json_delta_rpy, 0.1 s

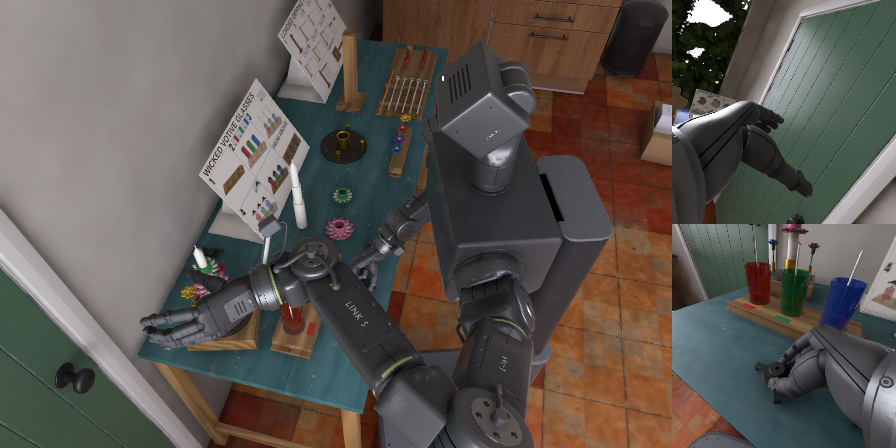R 257 -149 823, 6 58 -81, 100 -10 0, 10, tips 13 23 105, 13 54 105, 5 37 55, -8 34 50, -18 33 45. L 540 234 1450, 91 -33 -26, -39 -90 -21, 81, tips 13 10 103, 18 -89 104, 3 -89 105, -11 -90 102, -24 -88 86. Base. Camera 301 610 2066, 1 -62 -78, -100 4 -5

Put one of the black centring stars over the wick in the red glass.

{"right": {"position": {"x": 0.4, "y": 0.1, "z": 5.4}, "grip": 0.00}}
